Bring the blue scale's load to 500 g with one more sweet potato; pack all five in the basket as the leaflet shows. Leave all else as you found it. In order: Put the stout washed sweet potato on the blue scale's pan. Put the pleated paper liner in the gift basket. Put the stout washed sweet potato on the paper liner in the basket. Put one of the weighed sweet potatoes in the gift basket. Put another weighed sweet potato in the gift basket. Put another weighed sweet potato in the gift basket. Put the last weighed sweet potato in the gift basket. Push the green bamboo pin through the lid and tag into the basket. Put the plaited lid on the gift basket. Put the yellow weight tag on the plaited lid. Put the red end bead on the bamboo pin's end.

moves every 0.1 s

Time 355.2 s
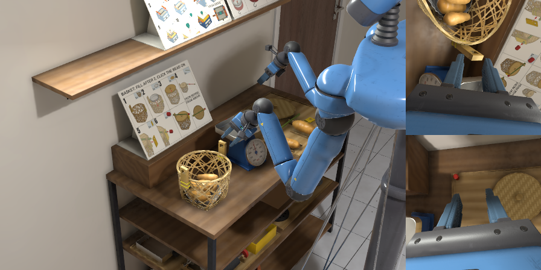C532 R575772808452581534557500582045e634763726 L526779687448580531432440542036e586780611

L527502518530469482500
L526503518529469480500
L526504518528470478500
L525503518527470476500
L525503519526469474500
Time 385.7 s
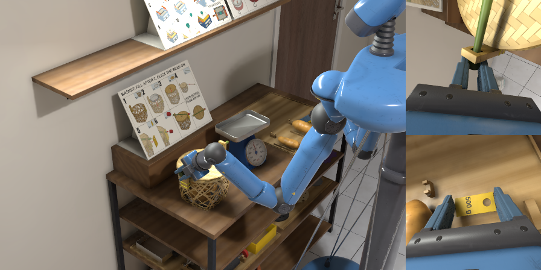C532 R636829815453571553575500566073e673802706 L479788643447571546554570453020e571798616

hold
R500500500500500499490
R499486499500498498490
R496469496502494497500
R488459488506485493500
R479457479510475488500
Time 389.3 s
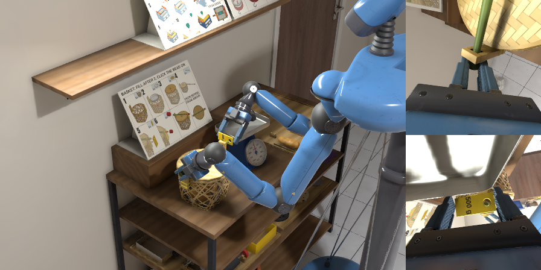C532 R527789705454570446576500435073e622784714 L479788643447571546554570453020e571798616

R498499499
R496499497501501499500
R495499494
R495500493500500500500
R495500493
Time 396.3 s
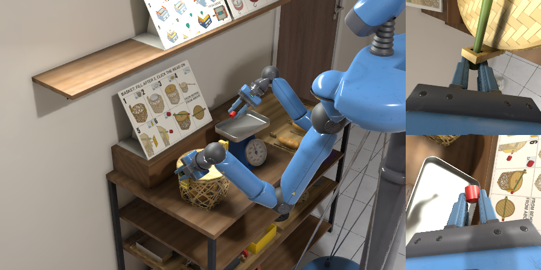C532 R534775729432570480427437527023e628787717 L479788643447571546554570453020e571798616

R500504437473512495500
R499513447478509496500
R498522460484507497500
R497527477491504498500
R497528490
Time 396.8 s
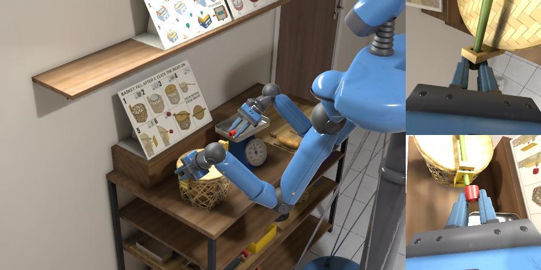C532 R532784703431564466431457558023e635793707 L479788643447571546554570453020e571798616

R498518496
hold
hold
hold
R499500500
R497500499
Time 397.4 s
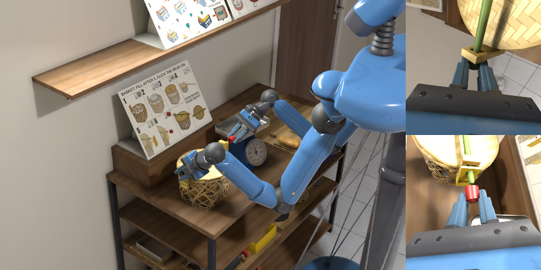C532 R531788702431564466431457559023e636794706 L479788643447571546554570453020e571798616

R496500497499501500500
R496500496
R497500496500500500500
R497500496
R497500496
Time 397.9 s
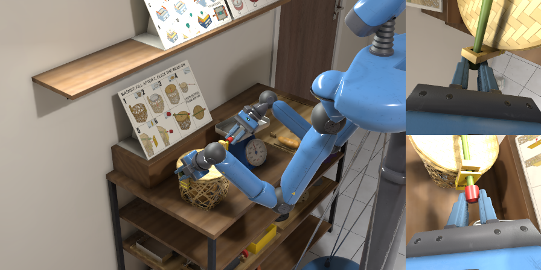C532 R529789701431564466431458559023e635794705 L479788643447571546554570453020e571798616

R497499495
R496499495
R496499496
R497500496
R497500496
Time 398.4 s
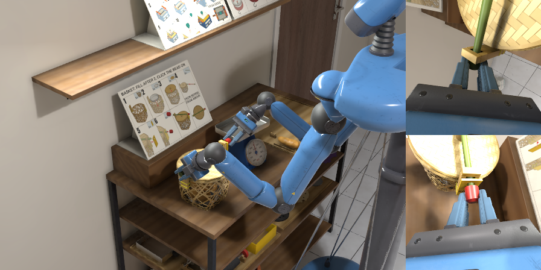C532 R527788698431564466431458559023e634793705 L479788643447571546554570453020e571798616

R497500496
R497499495
R496499494
R501499500 L501500501
hold
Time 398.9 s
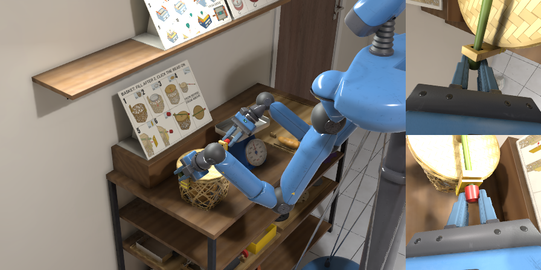C532 R526788698431564466431458559023e633793704 L479788643447571546554570454020e571797616

L501499501500500500500
hold
R500500500
hold
R500500499 L502499501
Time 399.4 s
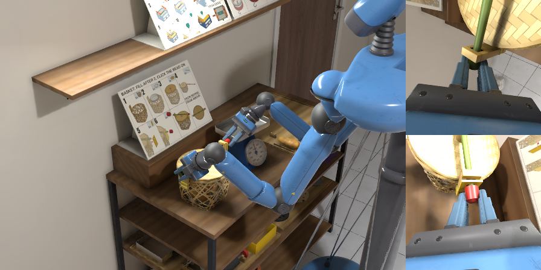C532 R526789698431564466431458559023e633793704 L479788643447571546554570453020e571797616

R499500497 L503499503
R497499495 L504500504
R496499494 L504500505
R496499493 L505500506
hold
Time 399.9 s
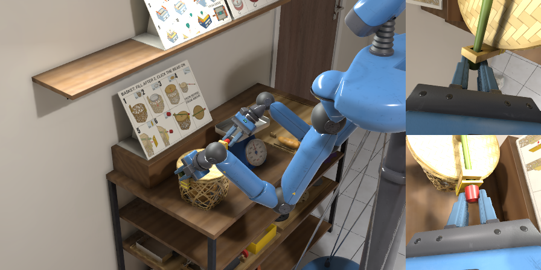C532 R526789698432565467431458559023e633793704 L479788643445571544554570454020e572798616

R498499495 L503500505
R500499498 L501500502
R501500500 L500500500
R501500501 L500499499
R502500502
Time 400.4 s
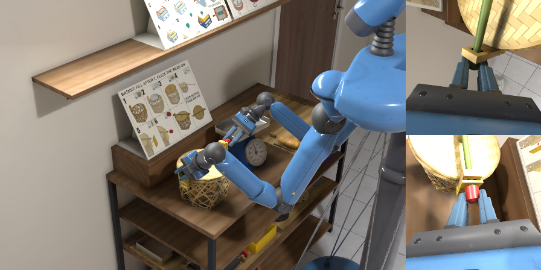C532 R526789698431564466431458559023e633793704 L479788643447571546554570453020e571798616

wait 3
R500500500500500500500
hold
R501499500
hold
R500500500
hold
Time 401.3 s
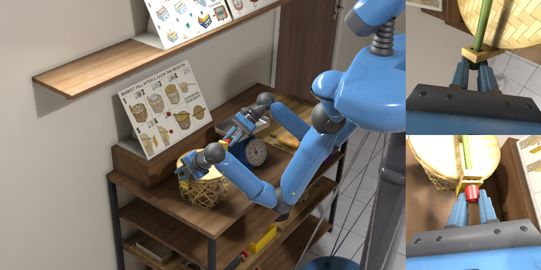C532 R526789697431564466431458559023e634793704 L479788643447571546554570453020e571797616

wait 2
R501499500500500500517 L501500501500500500520
hold
L501500501
R500500500
hold
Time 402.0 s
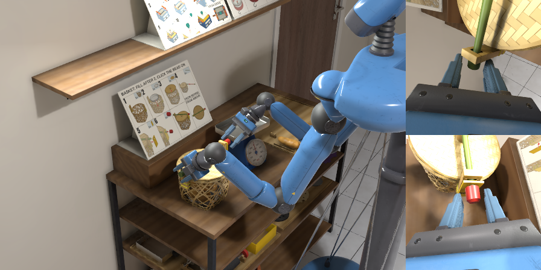C532 R526789698431564466431458559040e634793704 L479788643447571546554570453040e571798616

R502499501 L501498498
R511493509 L503490488
R520487517500501500540 L504481477499499500540
R525481518501501500540 L502474467496496502540
R526475514502501499540 L498470463493493503540
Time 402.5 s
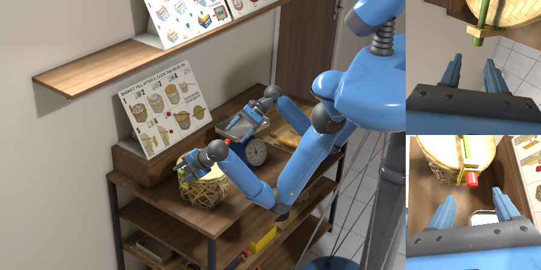C532 R534783703431564467432457559068e636794706 L480780634445572542554570453043e568796613

R526466508503503499500 L494473467492491504540
R525460502505505499500 L492479475492490504537
R520464498505505499500 L495489487494494503500
R513473497503503500500
R506486498 L500500500
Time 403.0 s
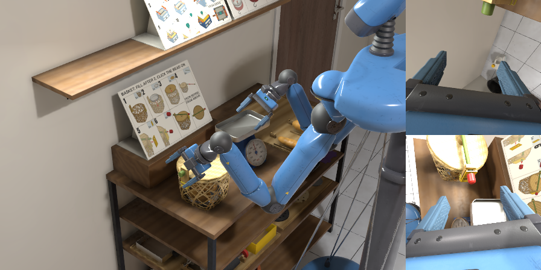C532 R546765704429567476436454561094e632792707 L477771623436572527556568452094e562793612

R502495499
hold
hold
R500500500500501500500
hold
hold
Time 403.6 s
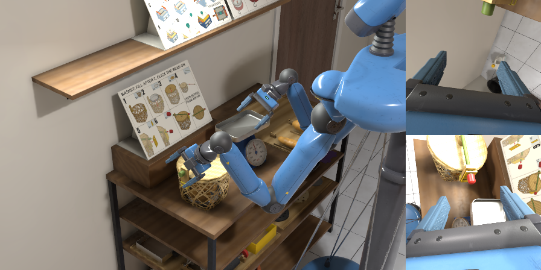C532 R547764704430567477436454561094e631791707 L477771623436572527556568452094e562793612

L500499499
hold
L500500499
hold
hold
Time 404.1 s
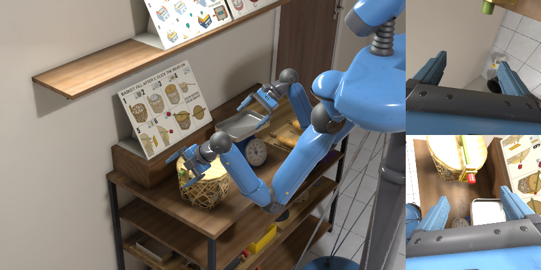C532 R547765704430567477436454561094e631791707 L477771623436572527556568452094e562793611

hold
hold
hold
hold
hold
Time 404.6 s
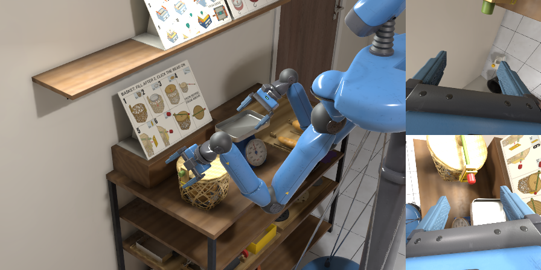C532 R547765704430567477436454561094e631791707 L477771623436572527556568452094e562793611

done
